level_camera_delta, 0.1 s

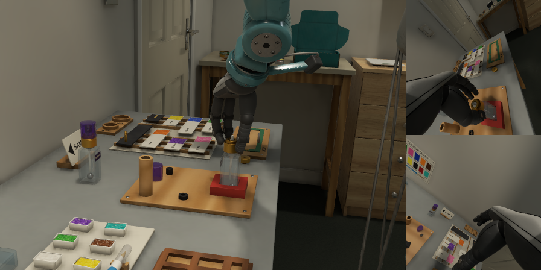R 30 -29 889, 0 100 0, -95 0 31, 96, tips 15 -12 123, 21 106 124, 4 106 125. L 59 234 734, 1 100 1, 43 1 -90, 37, tips 15 -21 124, 24 -72 125, 6 -73 126. Camera 332, 1 29 96, 100 -4 0

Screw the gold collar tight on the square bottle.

R500500499 L499501498499446501501t500500500i500500500m500500500
